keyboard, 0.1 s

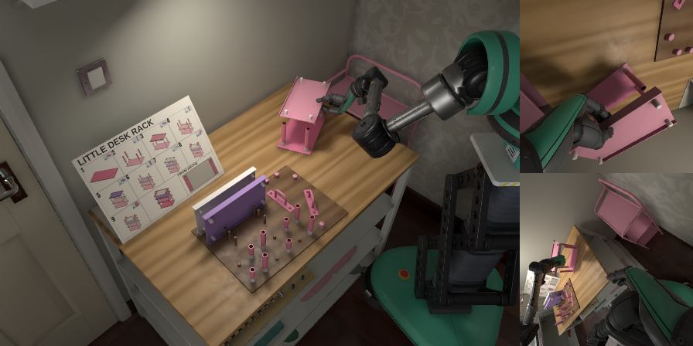R 773 898 1158, -86 13 -50, -26 72 64, 96, tips 15 -12 123, 21 106 124, 4 106 125, -13 107 122, -28 104 102. L 204 997 1254, -93 15 34, -15 -99 5, 0, tips 15 -40 123, 24 -53 125, 7 -53 125, -10 -43 55, -22 -42 50. Base. Camera 1152, -1 74 68, 100 1 0

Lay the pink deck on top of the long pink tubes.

L> f5 s1 e1
